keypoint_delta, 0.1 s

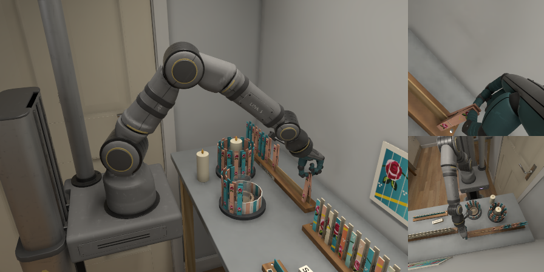R 302 528 815, 0 100 0, 95 0 32, 1, tips 15 29 90, 15 48 92, 6 37 53. Base. Camera 634, -1 43 90, 100 2 0

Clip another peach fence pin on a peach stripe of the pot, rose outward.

R500472500504501502495501499t501513493i503487492m500500500 B500500500
